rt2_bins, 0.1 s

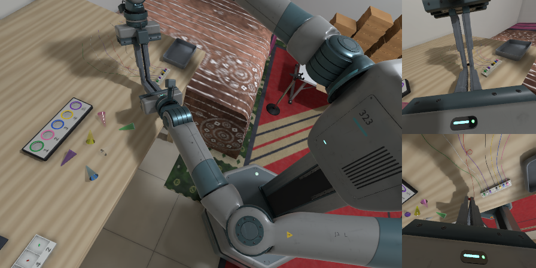R 520 -527 66, -5 34 -94, -99 -14 0, 7. L 519 -519 42, 13 -93 -34, -99 -14 0, 7. Camera 656 47 651, -35 -42 -84, -91 35 21

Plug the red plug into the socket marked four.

0 128 128 128 128 128 128 246 128 128 128 128 128 128 246
